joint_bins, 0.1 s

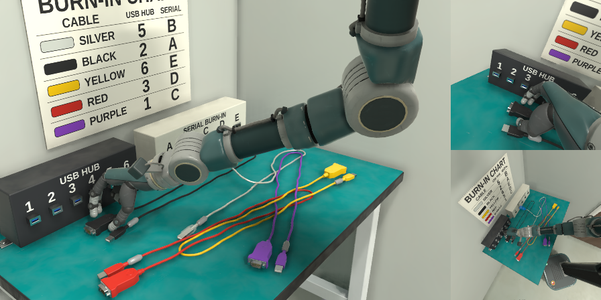R joints -12 19 13 74 2 -11 46, 449 -425 22, 44 7 -90, 71 -64 30, 35, tips 16 25 124, 24 70 125, 4 79 126, -10 40 66, -21 39 60. Torso joints 915. Base. Camera 260 335 486, -5 -92 -40, -100 5 0

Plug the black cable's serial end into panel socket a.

128 132 124 129 133 122 130 104 128 128 128 128 128 128 128 127 128 128 128 128 128 128 128 128 128 128 128
